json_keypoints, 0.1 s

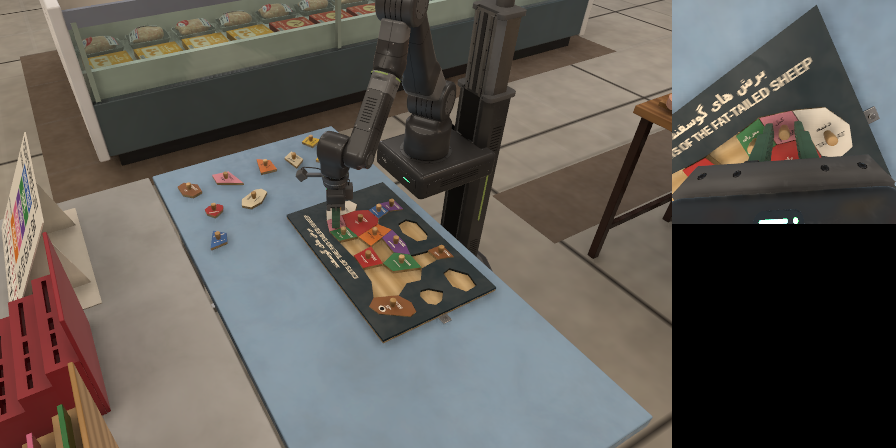R 485 172 30, 0 0 -100, -46 -89 0, 28. Base. Camera 1014 1163 945, -36 -68 -64, -88 48 -1
{"arm": {"points": [484.7, 172.0, 149.7, 496.1, 193.1, 29.6, 473.8, 150.3, 29.7]}, "base": [0.0, 0.0, 0.000]}

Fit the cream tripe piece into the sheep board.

{"arm": {"points": [484.7, 172.5, 160.7, 496.3, 193.6, 40.6, 474.0, 150.7, 40.7]}, "base": [0.1, -0.2, 0.000]}
